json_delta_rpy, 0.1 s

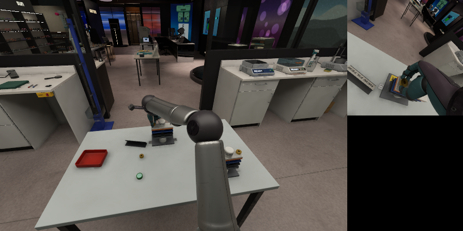R 737 74 155, -1 0 -100, 97 -25 -1, 18, tips 16 31 124, 24 64 125, 5 64 125, -10 40 63, -21 39 57. Base. Camera 29 131 672, 81 -22 -54, -26 -97 0

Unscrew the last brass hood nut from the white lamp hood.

{"arm": {"position": {"x": -0.1, "y": -0.2, "z": 0.9}, "rotation": {"roll": 0.4, "pitch": 0.0, "yaw": 10.4}, "grip": 0.02}}
